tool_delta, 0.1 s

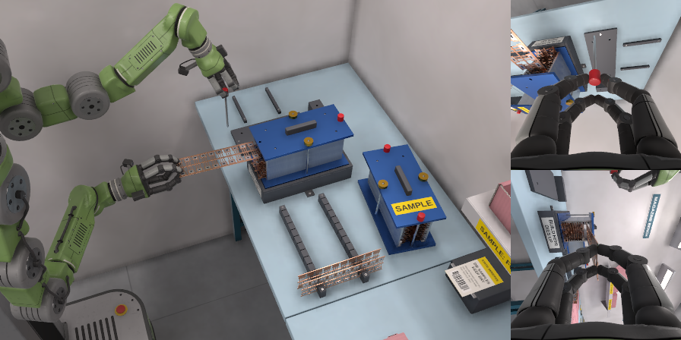R -241 1115 969, 94 -11 34, -11 -99 -3, 0, tips 19 -3 144, 18 8 145, -18 7 145, -18 -3 144. L -102 1028 1195, 41 91 7, -17 0 99, 12, tips 19 12 146, 18 -16 146, -18 -6 146, -18 4 146. Base. Camera 1278, -2 76 65, 100 3 0

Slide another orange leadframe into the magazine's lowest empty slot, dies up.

R499495502500500500500t500526482i500461471m500460469r500536473 L500500500500500500488t500487494i499519492m500518491r500481489 B500500500
